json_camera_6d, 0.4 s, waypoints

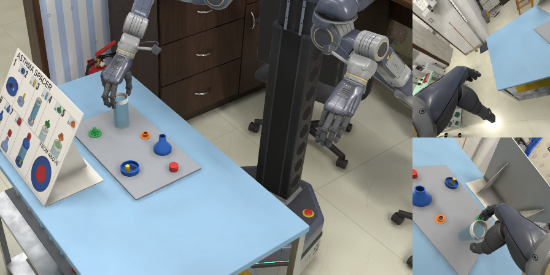R -278 -126 1969, -3 78 63, -54 51 -67, 69, tips 15 5 124, 23 88 125, 6 90 125, -10 40 66, -21 39 59. L 329 -23 1614, -4 78 63, 61 -48 63, 96, tips 15 12 123, 21 -106 124, 4 -106 125, -13 -107 122, -28 -104 102. Base. Camera 1251, 4 -78 -62
{"right": {"position": [-0.278, -0.126, 1.969], "rotation": [0.841, 0.362, -0.402, -0.540, 0.514, -0.666], "gripper": 0.069, "thumb": [0.015, 0.005, 0.124], "index": [0.023, 0.088, 0.125], "middle": [0.006, 0.090, 0.125], "ring": [-0.010, 0.040, 0.066], "little": [-0.021, 0.039, 0.059]}, "left": {"position": [0.329, -0.023, 1.614], "rotation": [-0.789, -0.406, 0.461, 0.613, -0.478, 0.629], "gripper": 0.096, "thumb": [0.015, 0.012, 0.123], "index": [0.021, -0.106, 0.124], "middle": [0.004, -0.106, 0.125], "ring": [-0.013, -0.107, 0.122], "little": [-0.028, -0.104, 0.102]}, "base": [0.000, 0.000, 0.000]}

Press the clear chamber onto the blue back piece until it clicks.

{"right": {"position": [-0.278, -0.125, 1.971], "rotation": [0.841, 0.362, -0.403, -0.540, 0.514, -0.667], "gripper": 0.066, "thumb": [0.015, 0.007, 0.124], "index": [0.024, 0.087, 0.125], "middle": [0.006, 0.088, 0.125], "ring": [-0.010, 0.040, 0.066], "little": [-0.021, 0.039, 0.059]}, "left": {"position": [0.329, -0.023, 1.614], "rotation": [-0.789, -0.407, 0.460, 0.613, -0.478, 0.629], "gripper": 0.096, "thumb": [0.015, 0.012, 0.123], "index": [0.021, -0.106, 0.124], "middle": [0.004, -0.106, 0.125], "ring": [-0.013, -0.107, 0.122], "little": [-0.028, -0.104, 0.102]}, "base": [0.000, 0.000, 0.000]}
